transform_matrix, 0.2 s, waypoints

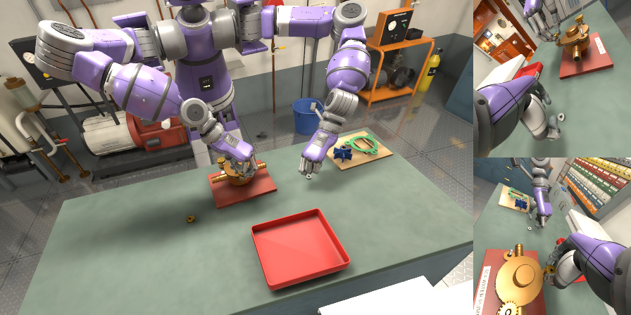R 463 6 115, -1 0 -100, 57 82 -1, 16, tips 15 31 124, 24 61 125, 6 63 125, -10 43 55. L 473 225 41, 0 0 -100, -50 87 0, 16, tips 17 -25 106, 17 -69 108, 6 -43 74, -10 -40 66. Base. Camera 952 -94 607, -74 14 -66, 28 95 -12
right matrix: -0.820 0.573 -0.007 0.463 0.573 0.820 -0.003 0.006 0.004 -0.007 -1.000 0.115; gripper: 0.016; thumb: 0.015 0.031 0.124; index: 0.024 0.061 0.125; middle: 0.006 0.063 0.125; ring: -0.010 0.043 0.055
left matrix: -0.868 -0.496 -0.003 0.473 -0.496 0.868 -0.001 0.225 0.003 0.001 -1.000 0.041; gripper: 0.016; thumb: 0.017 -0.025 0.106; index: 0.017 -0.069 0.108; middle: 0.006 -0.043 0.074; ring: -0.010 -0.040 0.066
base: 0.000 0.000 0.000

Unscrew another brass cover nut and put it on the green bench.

right matrix: -0.799 0.601 -0.007 0.464 0.601 0.799 -0.003 0.005 0.004 -0.007 -1.000 0.115; gripper: 0.018; thumb: 0.015 0.030 0.124; index: 0.024 0.062 0.125
left matrix: -0.868 -0.496 -0.004 0.473 -0.496 0.868 -0.001 0.225 0.004 0.001 -1.000 0.041; gripper: 0.015; thumb: 0.018 -0.025 0.107; index: 0.018 -0.069 0.107; middle: 0.006 -0.044 0.074
